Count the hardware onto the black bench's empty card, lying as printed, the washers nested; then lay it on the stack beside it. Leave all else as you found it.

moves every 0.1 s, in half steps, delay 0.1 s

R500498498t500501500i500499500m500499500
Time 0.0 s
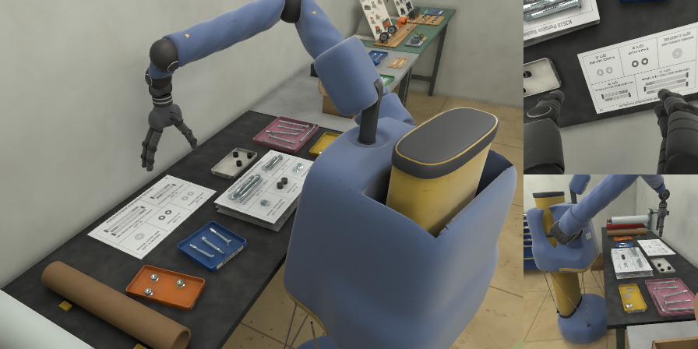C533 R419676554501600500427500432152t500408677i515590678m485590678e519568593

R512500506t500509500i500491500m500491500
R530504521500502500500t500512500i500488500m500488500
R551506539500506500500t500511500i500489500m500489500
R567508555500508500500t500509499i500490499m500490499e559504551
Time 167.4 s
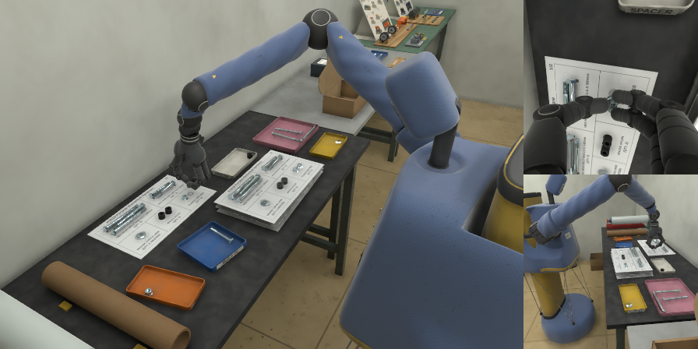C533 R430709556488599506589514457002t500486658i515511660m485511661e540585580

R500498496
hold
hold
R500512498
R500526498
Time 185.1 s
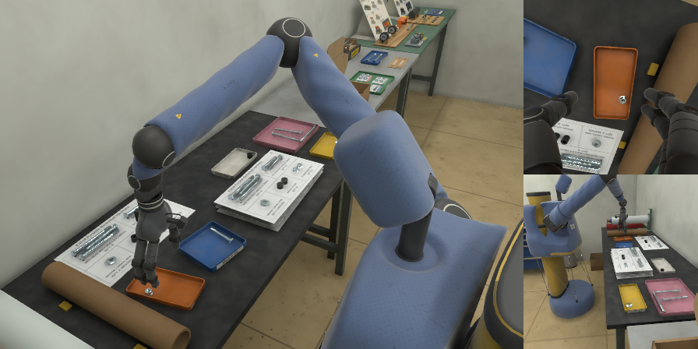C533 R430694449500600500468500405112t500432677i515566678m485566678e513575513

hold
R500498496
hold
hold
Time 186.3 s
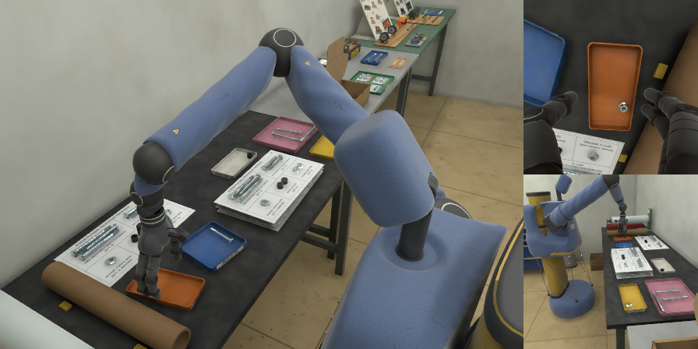C533 R430708448500600500468500405112t500432677i515566678m485566678e507583514

R500538496e488524508
R500528498
R500512498
R500502498
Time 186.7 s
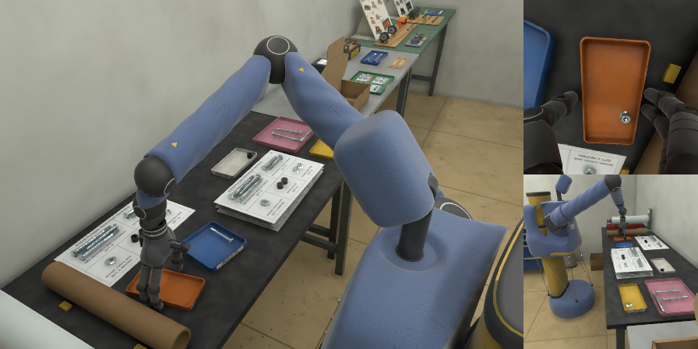C533 R430714448500600500468500405112t500432677i515566678m485566678e505587515

hold
hold
Rt500508500i500496500m500496500
hold
Rm500496500
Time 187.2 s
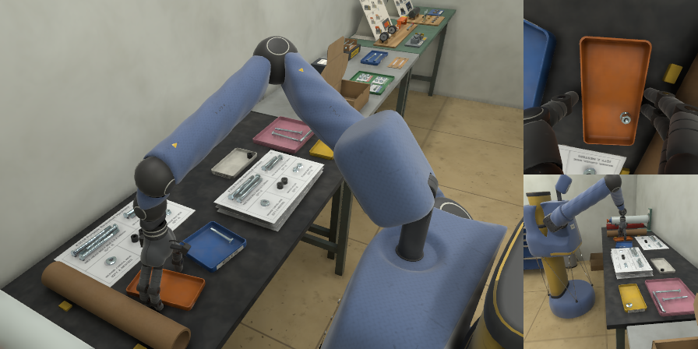C533 R429714448500600500468500405104t500437677i515564678m485564678e505587515

Rt500501500i500496500m500496500
Ri500496500m500496500
Rt500500499i500496500m500496500
Rt500502500i500496500m500495500
Rt500503500i500496500
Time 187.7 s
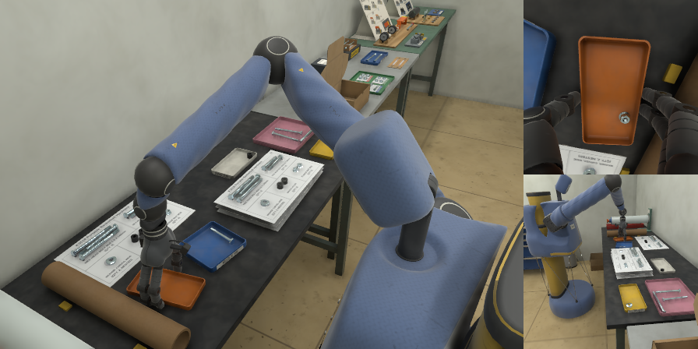C533 R429714448500600500468500405099t500438677i515560678m485560678e505587515

Rt500499500i500501500m500501500
Rt500504500i500498500m500497500
Rt500509500i500494500m500494500
Rt500513500i500490500m500490500
hold
Rt500513500i500489500m500489500
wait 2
R500486498
R502474498
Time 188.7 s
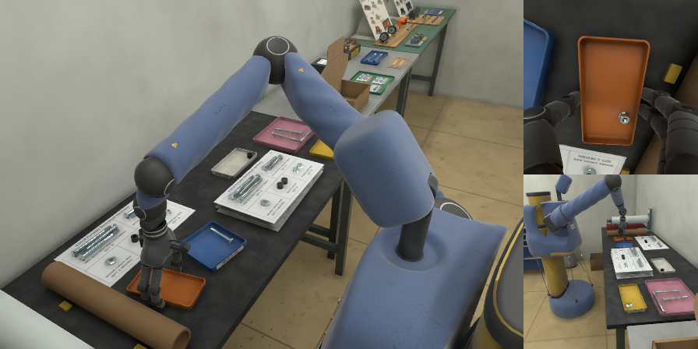C533 R429714448500600500468500405095t500440677i515558678m485558678e505586515

R504460502500502500500
R510456510500506500500
R520460526500510500500
R531470543500514500500e549486531
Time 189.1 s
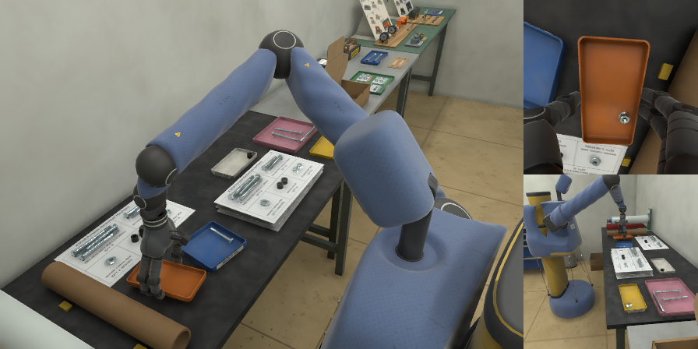C533 R432706451500600500464500407095t500440677i515558678m485558678e511582517

R537482553500514500500e553492537
R539492555500516500500e553502541
R539496557500516498500e551508541
R541496557500516498500e553508539
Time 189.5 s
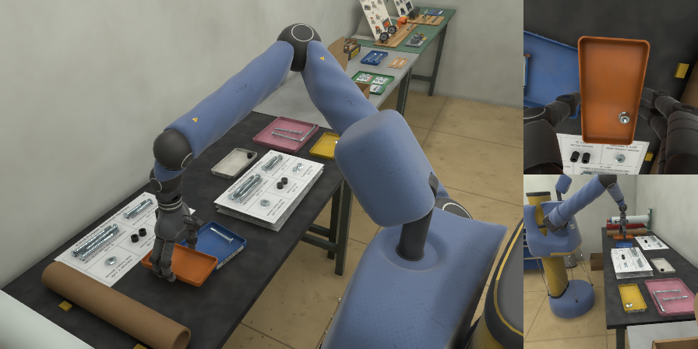C533 R440704462500600500454500411095t500440677i515558678m485558678e522582525

R541496557500516500500e555508537
R541496555502516500500e555508535
R539496555502516498500e551508533
R537496553500516498500e551510533
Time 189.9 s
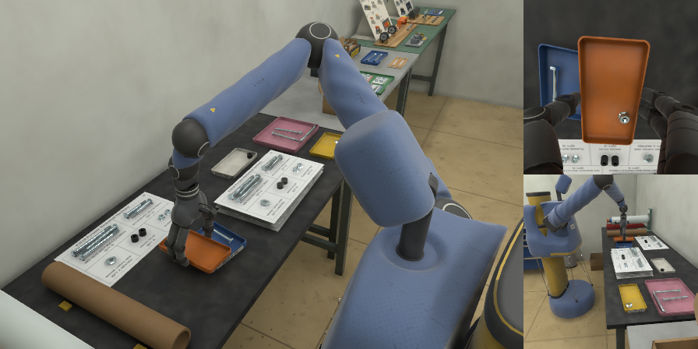C533 R448703475500600500444500417095t500440677i515558678m485558678e534583532

R535498547500514500500e549510529
R531498543500512500500e546510525
R525502534502508500500
R518508524502506498500
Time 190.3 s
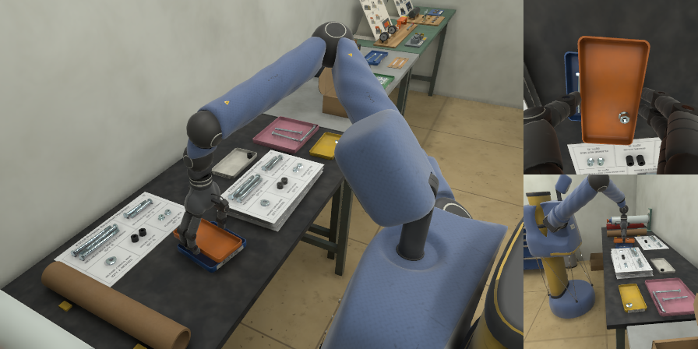C533 R455704484499600500437499423095t500440677i515558678m485558678e544584538

R510514512
R504514504
hold
hold
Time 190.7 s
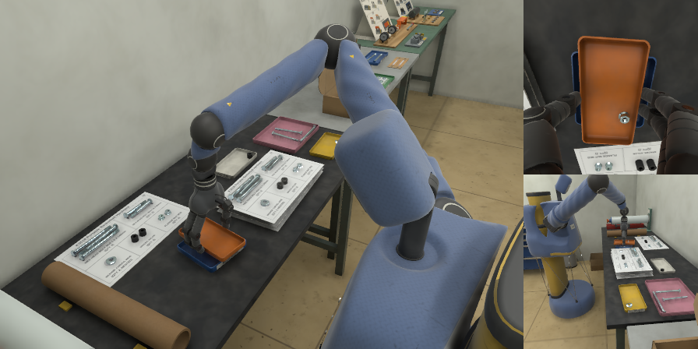C533 R456707487500600500436500423095t500440677i515558678m485558678e545586539

hold
hold
R500500498
R500504496
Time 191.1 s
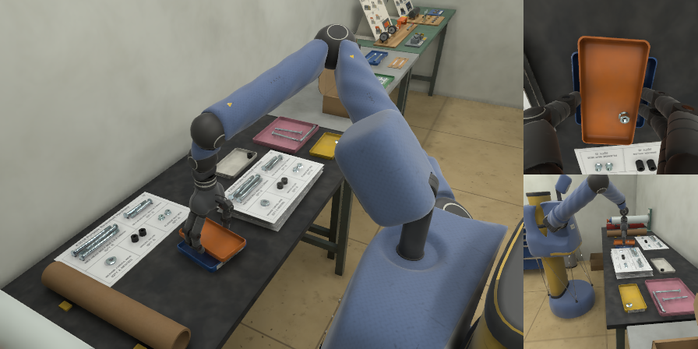C533 R456707487500600500436500423095t500440677i515558678m485558678e545586539

R500504496
R500502496500500502500
R500502496
R500504496
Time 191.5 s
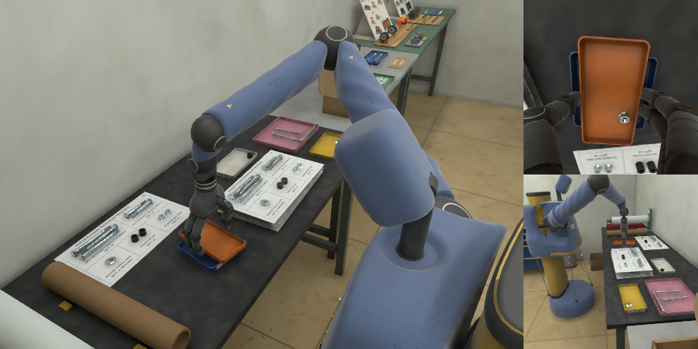C533 R456708486500600500436500423095t500440677i515558678m485558678e545587540

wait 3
Rt500510500i500493500m500492500
Rt500503500i500498500m500497500
Rt500499500i500501500m500501500
Rt500498500i500502500m500502500
Rt500497500i500503500m500503500
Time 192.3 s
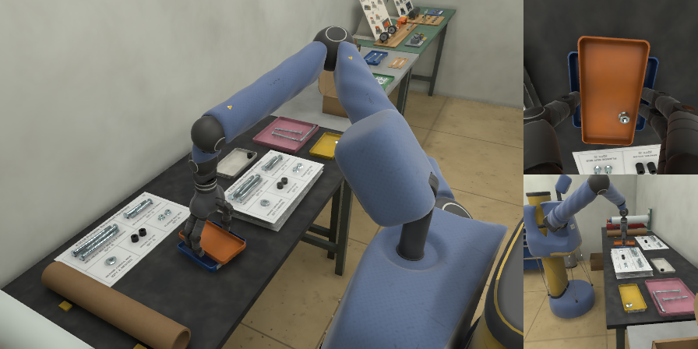C533 R456709486500600500436500423099t500438677i515559678m485559678e544588540

Rt500496500i500504500m500504500
Rt500491500i500509500m500509500
Rt500493500
hold
Rt500499500
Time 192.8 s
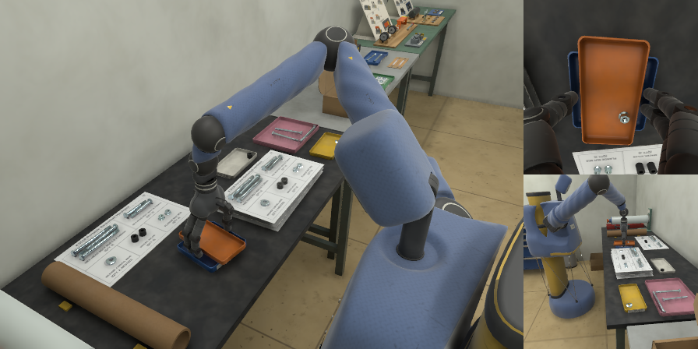C533 R456709486500600500436500423115t500430677i515567679m485567678e544588540

hold
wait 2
R500492496
R500488496
R500488498
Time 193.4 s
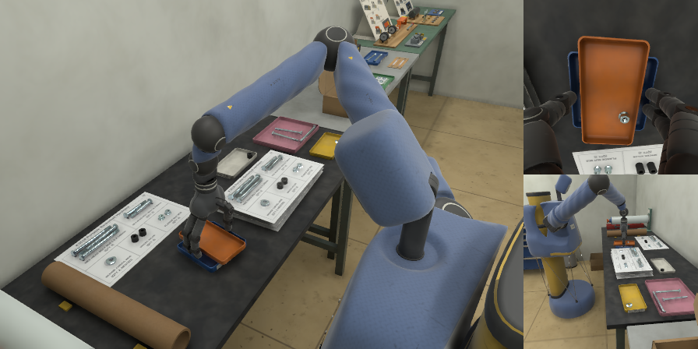C533 R456708486500600500436500423116t500430677i515568678m485568678e545587540

hold
hold
hold
Rt500492500i500508500m500508500
Rt500486501i500517500m500517500
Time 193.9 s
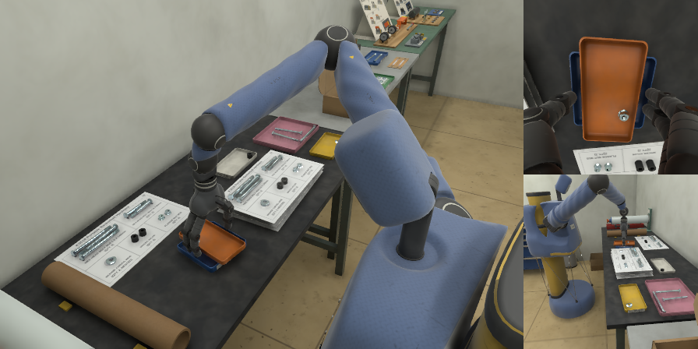C533 R456707486500600500436500423119t500429677i515570679m485570678e545587540

Rt500480500i500519500m500519500
hold
Rt500491499i500507499m500507499
Rm500503500
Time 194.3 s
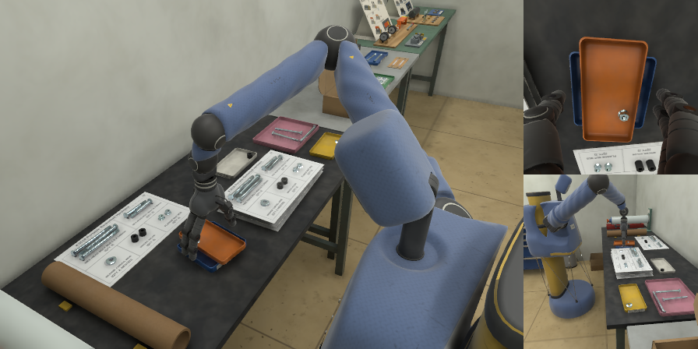C533 R456707486500600500436500423152t500409677i515589678m485589678e545587540

Rt500499500
Ri500501500
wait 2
R502508496
R502516496
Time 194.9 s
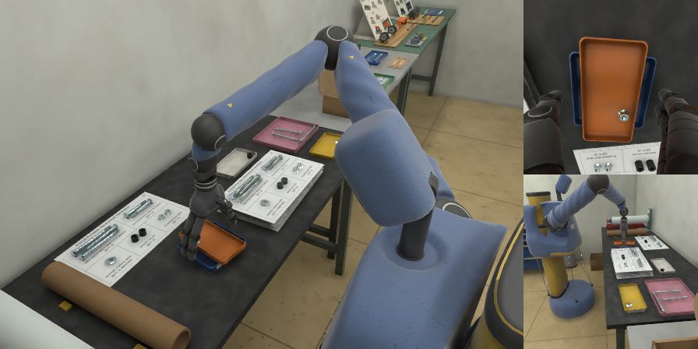C533 R456707486500600500436500423152t500408677i515591678m485591678e545587540

R500520498e492512504
R500520498e492510502
R500518496
R500516496
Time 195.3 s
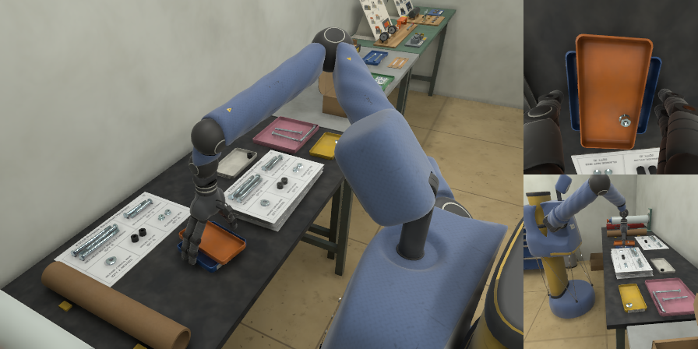C533 R456712486500600500436500423152t500408677i515591678m485591678e543589540

R500508498
hold
R500498498
hold
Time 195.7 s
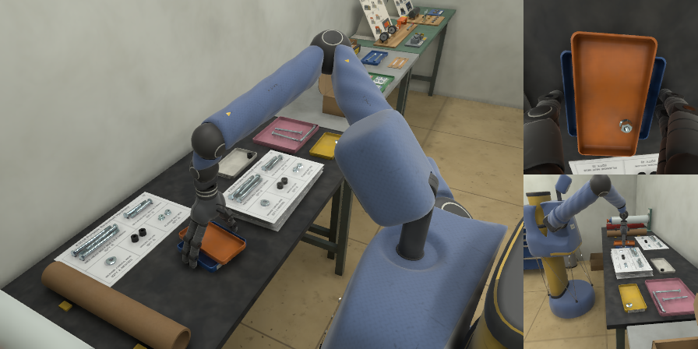C533 R456714486500600500436500423152t500408677i515591678m485591678e542590541

Rt500504500i500495500m500495500
Rt500505500
Ri500495500
Rt500504500i500496500m500496500
Rt500504500i500495500m500496500
Rt500502500i500501500m500496500
Rt500505502i500496501m500497501
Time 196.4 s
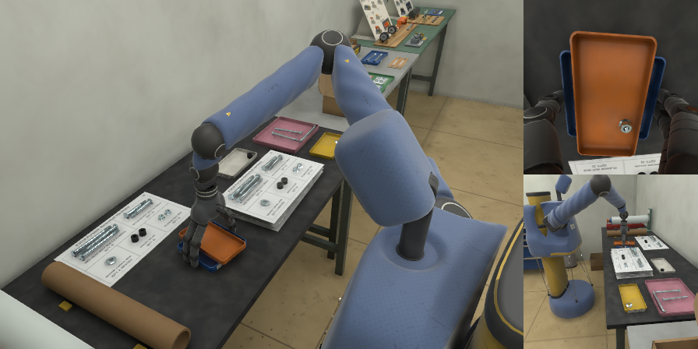C533 R456714486500600500436500423148t500414676i515585678m485584678e542590541

Rt500513504i500490503m500491503
Rt500520505i500484504m500486504
hold
Rt500520504i500484503m500485503
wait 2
R500488498
R500476498
R500462498
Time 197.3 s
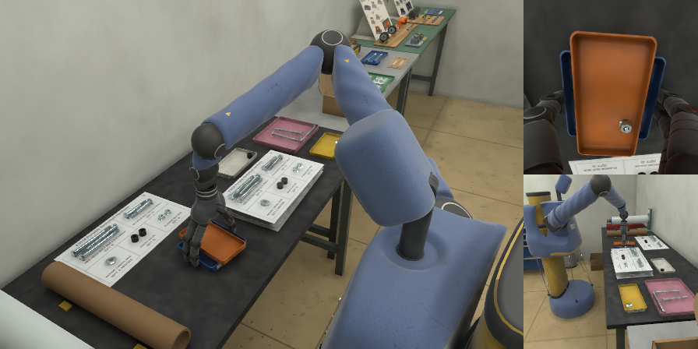C533 R456713486500600500436500423145t500416677i515583678m485583678e543589540

R500452498
R498438502500500498500e516470488
R494432512e520466486
R487440532500498500500e520476492
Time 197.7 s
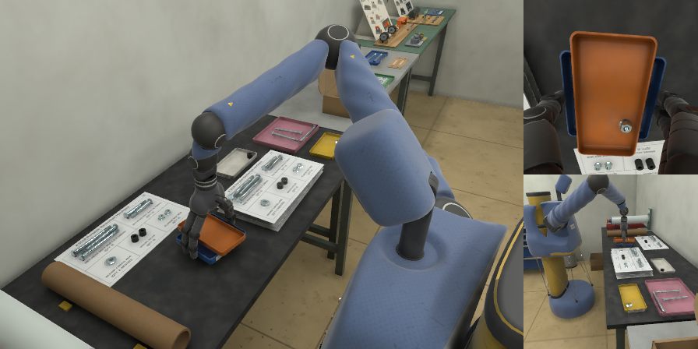C533 R456703487500600500436500423145t500416677i515583678m485583678e547583538

R479454554500496500500e516486496
R473474570500496500500e508498500
R469488573502496500500e500506502
R467494575502496500500e494508504
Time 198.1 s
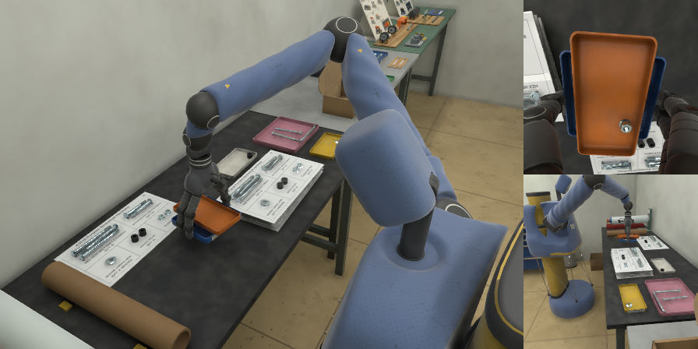C533 R451695499500600499438499422145t500416677i515583678m485583678e550582538

R467494575502496500500e490508502
R469496575502496500500e490508502
R469496575502496500500e488510502
R469496575502496500500e484508500
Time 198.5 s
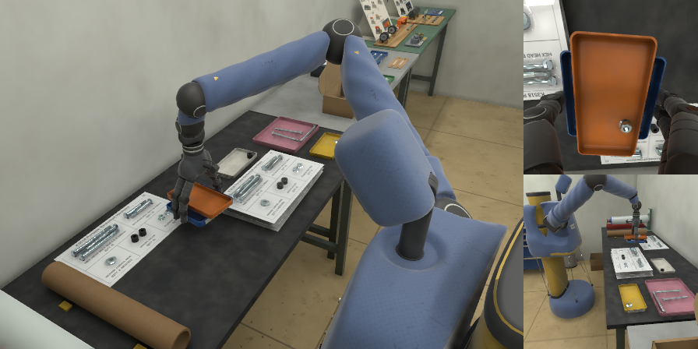C533 R444695516501600499440499420145t500416677i515583678m485583678e548583538

R469496575504496500500e480508498
R469496575504496502500e478510498
R469496575502496502500e476510498
R469496575502496500500e470512495
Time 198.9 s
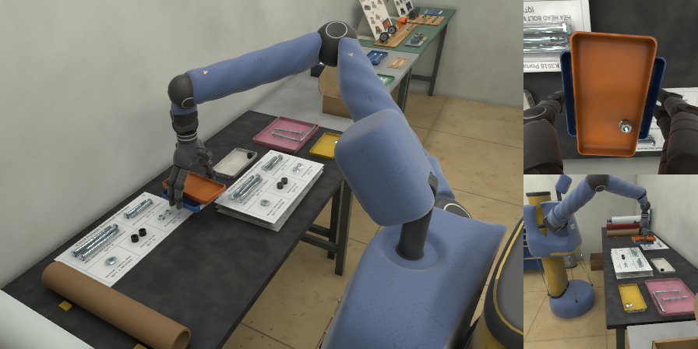C533 R438695533500600499443499418145t500416677i515583678m485583678e544584538

R467496575502496500500e466512493
R469496573504496500500e464512491
R469494575504496502500e462512491
R469494575502496502500e458516489
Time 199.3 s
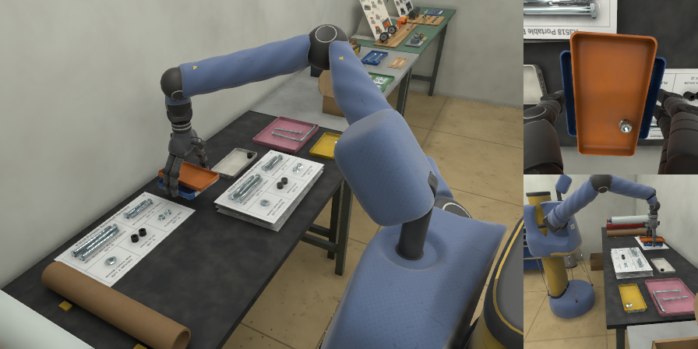C533 R431695549501600499446500416145t500416677i515583678m485583678e537586536

R469496575502496500500e452518487
R469498573504496500500e446522485
R471502567504496500500e448524487
R477516556e452532491
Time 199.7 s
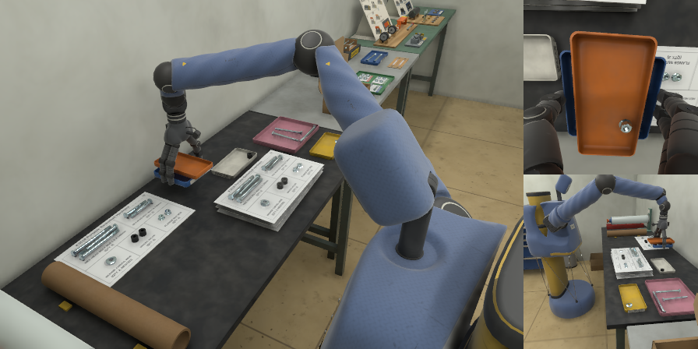C533 R424696566501600499448500414145t500416677i515583678m485583678e527590533

R481528544502498500500e460538497
R490542526502498500500e474538504
R496542512
R498538500
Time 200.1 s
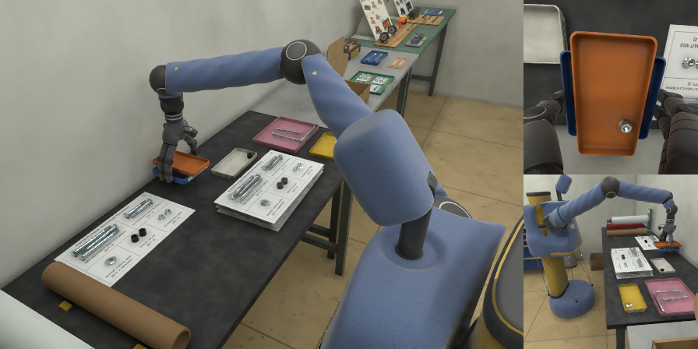C533 R421703575501600499450500414145t500416677i515583678m485583678e522596533

R500532496
R500524496
R502516498
R500506498
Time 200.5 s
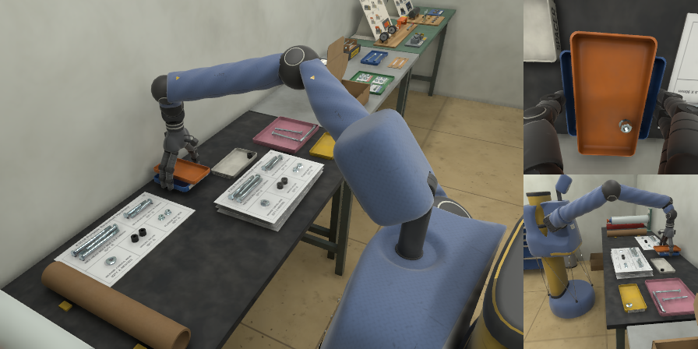C533 R420710575501600500450500414145t500416677i515583678m485583678e522599535

hold
R500494496
hold
hold
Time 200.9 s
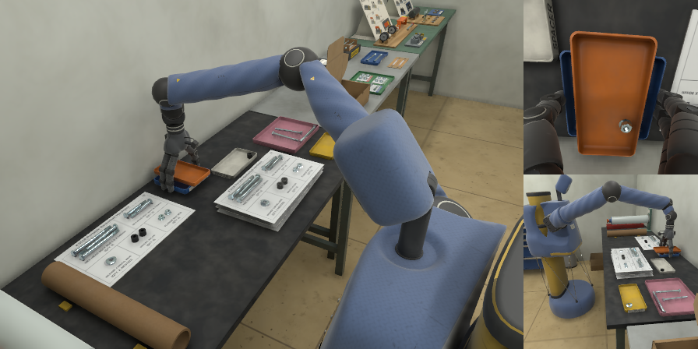C533 R420711575501600500450500414145t500416677i515583678m485583678e522599535

hold
R500500498
R500502498
R500504498
R500504496
